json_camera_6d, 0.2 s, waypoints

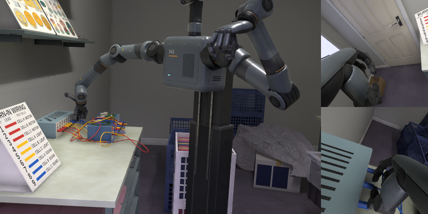R -535 88 2148, -33 94 12, 21 -5 98, 6, tips 17 30 107, 25 63 109, 6 44 75, -13 41 67. L 189 -150 1050, -20 98 4, 79 14 59, 10, tips 18 -28 107, 26 -65 109, 6 -44 75, -13 -40 67. Base. Camera 1307, 4 -99 -16
{"right": {"position": [-0.535, 0.088, 2.148], "rotation": [-0.920, -0.347, 0.179, 0.208, -0.047, 0.977], "gripper": 0.006, "thumb": [0.017, 0.030, 0.107], "index": [0.025, 0.063, 0.109], "middle": [0.006, 0.044, 0.075], "ring": [-0.013, 0.041, 0.067]}, "left": {"position": [0.189, -0.150, 1.050], "rotation": [-0.574, -0.152, 0.805, 0.793, 0.141, 0.593], "gripper": 0.010, "thumb": [0.018, -0.028, 0.107], "index": [0.026, -0.065, 0.109], "middle": [0.006, -0.044, 0.075], "ring": [-0.013, -0.040, 0.067]}, "base": [0.000, 0.000, 0.000]}

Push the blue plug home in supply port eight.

{"right": {"position": [-0.536, 0.098, 2.149], "rotation": [-0.922, -0.345, 0.173, 0.200, -0.043, 0.979], "gripper": 0.007, "thumb": [0.018, 0.030, 0.108], "index": [0.025, 0.063, 0.109], "middle": [0.006, 0.044, 0.075], "ring": [-0.013, 0.041, 0.067]}, "left": {"position": [0.190, -0.150, 1.050], "rotation": [-0.574, -0.152, 0.804, 0.793, 0.141, 0.593], "gripper": 0.010, "thumb": [0.017, -0.028, 0.107], "index": [0.025, -0.065, 0.108], "middle": [0.006, -0.044, 0.074], "ring": [-0.013, -0.040, 0.066]}, "base": [0.000, 0.000, 0.001]}
